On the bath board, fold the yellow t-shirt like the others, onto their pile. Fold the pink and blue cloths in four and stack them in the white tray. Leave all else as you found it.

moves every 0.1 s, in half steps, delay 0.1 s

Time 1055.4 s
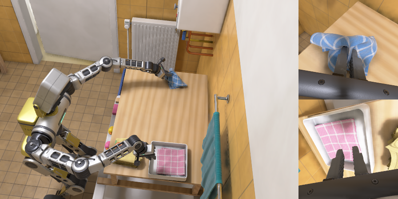C551 R519887451547588505412547510018e430842414 L552894625576560526532500405007e439849605

L473430476498504500500
L473432474500506500500
L474430472500508500500
L474430470500510500500
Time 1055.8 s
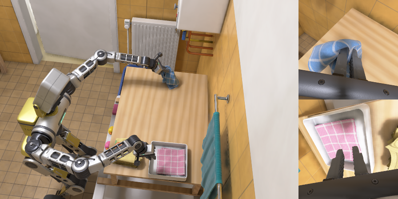C551 R519887451547588505412547510018e430842414 L546879620577560523528500404007e432843611

L472432468500510502500
L470432466500510502500
L470432464500508502500e475478511
L468434462500508500500e479478509
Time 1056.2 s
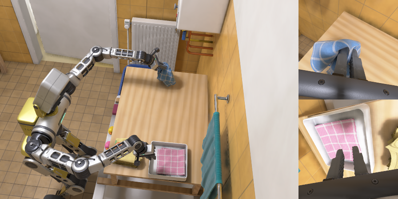C551 R519887451547588505412547510018e430842414 L540864613577561517522500402007e426839614

L468438462500510500500
L466440462500510502500
L466442458500510502500
L467444456500508502500
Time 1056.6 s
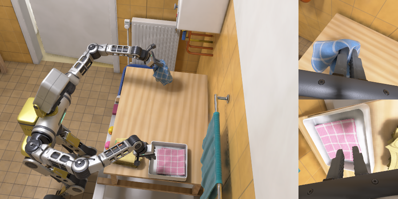C551 R519887451547588505412547510018e430842414 L531850603578561511514501401007e422836616

L464448458498508502500
L463450456498510502500
L461454454500512500500
L461454452500512500500
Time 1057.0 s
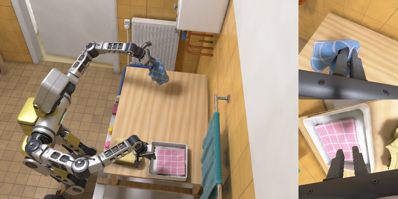C551 R519887451547588505412547510018e430842414 L524840595578562506508500400007e419834617

L457454449500512502500
L455454445500512502500e490480497
L455458443500512502500e490478497
L455462443500512502500
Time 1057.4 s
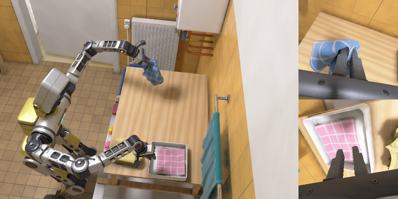C551 R519887451547588505412547510018e430842414 L513829582578563498498500400007e417831617

L453466441500512502500
L454466439500512502500
L456470439500512502500
L458474437500512500500
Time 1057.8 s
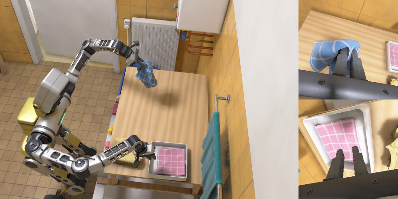C551 R519887451547588505412547510018e430842414 L504823571577564492490500400007e416827616

L460480435500510500500
L462482434500508502500e499472486
L462484432500508502500e499470484
L462486434500508500500e501474484
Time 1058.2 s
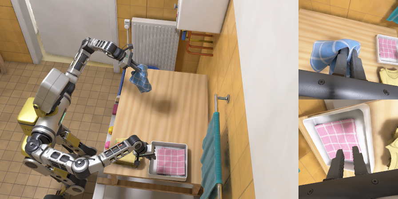C551 R519887451547588505412547510018e430842414 L496819557576564488484500401007e416822613

L469492444500508500500e503480486
L478496459
L489498477
L498498494500502502500
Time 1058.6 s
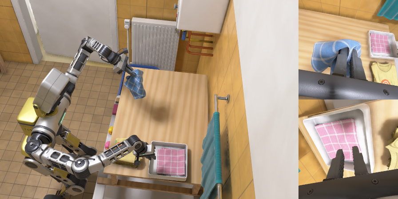C551 R519887451547588505412547510018e430842414 L490818548575564485480500402007e417818611

L500500500
hold
hold
hold
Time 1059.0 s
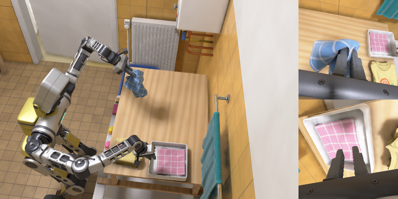C551 R519887451547588505412547510018e430842414 L490818548575565484480500402007e417818610

hold
hold
hold
hold
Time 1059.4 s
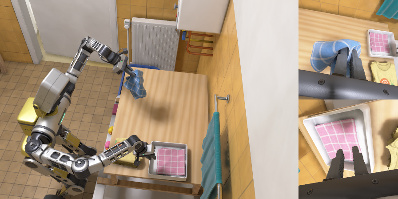C551 R519887451547588505412547510018e430842414 L490818548575565484480500402007e417818610

hold
hold
hold
hold
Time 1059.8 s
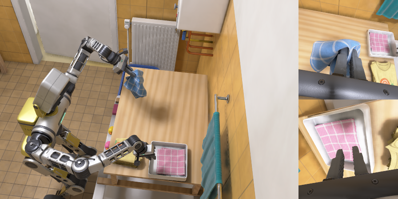C551 R519887451547588505412547510018e430842414 L490818548575565484480500402007e417818610

hold
hold
hold
hold
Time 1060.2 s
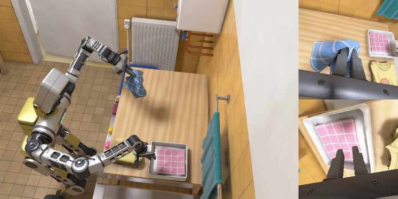C551 R519887451547588505412547510018e430842414 L490818548575565484480500402007e417818610

hold
hold
hold
hold
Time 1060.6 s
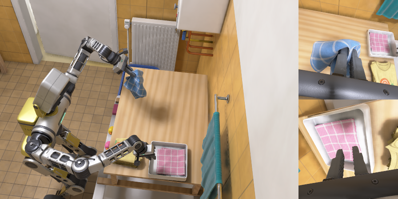C551 R519887451547588505412547510018e430842414 L490818548575565484480500402007e417818610

hold
hold
hold
hold
